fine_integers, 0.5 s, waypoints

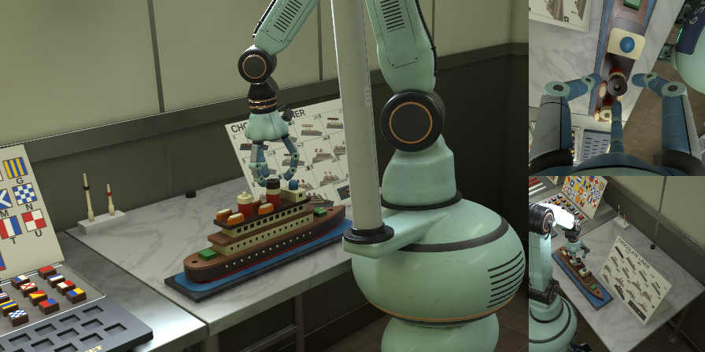R 254 150 1013, -1 -7 -100, -97 25 0, 51, tips 0 -34 147, 29 17 146, -29 17 146. Base. Camera -777 988 1430, 75 -59 -30, -63 -77 -6
25357,15044,101345,18866,-24441,712,5109,0,-3361,14650,2869,1678,14630,-2949,1651,14604,0,0,0

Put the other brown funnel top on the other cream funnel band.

31387,14060,102694,19176,-24836,30,5139,0,-3367,14655,2867,1705,14638,-2955,1665,14598,-5,35,0
